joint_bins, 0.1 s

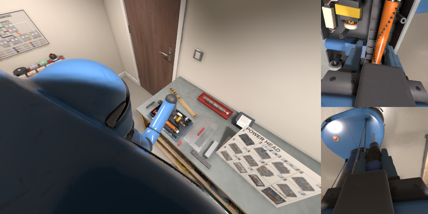R joints 4 -42 108 0 -66 1, 140 -220 797, 0 0 -100, -9 -100 0, 30. L joints 14 3 101 0 -104 -105, 445 309 936, 0 1 -100, -100 2 0, 49. Torso joints 814. Base. Head 44 56. Camera 82 49 1728, 40 39 -83, 70 -72 0

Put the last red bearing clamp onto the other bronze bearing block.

128 128 128 128 128 128 0 115 124 133 128 128 141 133 128 128 128 128 128 128
